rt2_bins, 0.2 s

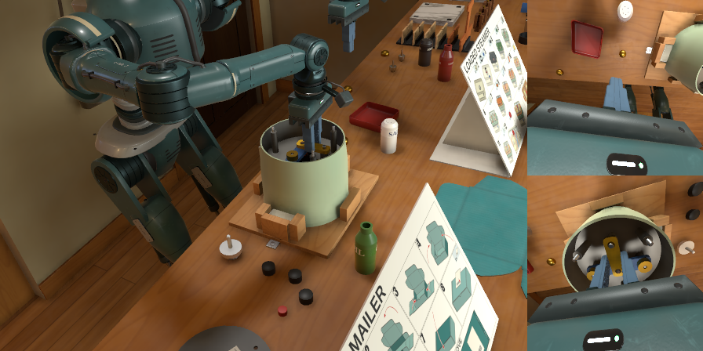R 468 -32 164, 0 1 -100, 0 -100 -1, 21. L 425 268 257, -1 0 -100, -16 -99 0, 0. Base. Camera 882 -836 761, -45 66 -60, 86 50 -10

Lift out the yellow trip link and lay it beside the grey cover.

0 128 128 142 128 128 128 255 128 128 128 128 128 128 254 128 128 128
